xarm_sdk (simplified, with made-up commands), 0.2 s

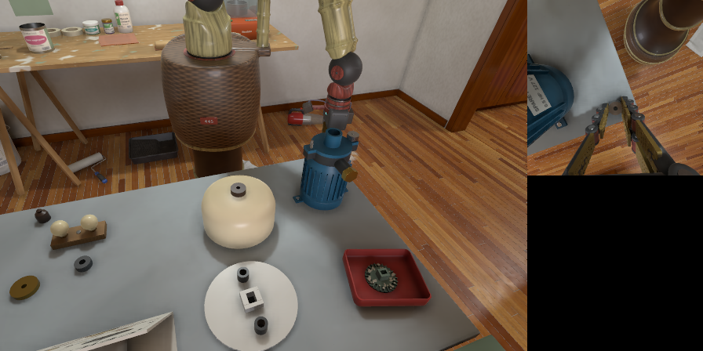R 397 384 27, -1 0 -100, -100 4 1, 25. Base. Camera 1147 142 583, -76 5 -64, 4 100 3
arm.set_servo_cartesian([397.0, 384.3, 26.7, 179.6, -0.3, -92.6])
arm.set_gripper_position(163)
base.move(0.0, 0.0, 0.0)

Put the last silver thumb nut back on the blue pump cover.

arm.set_servo_cartesian([397.1, 385.1, 34.8, 179.7, 0.0, -92.3])
arm.set_gripper_position(136)
base.move(0.1, -0.1, 0.0)
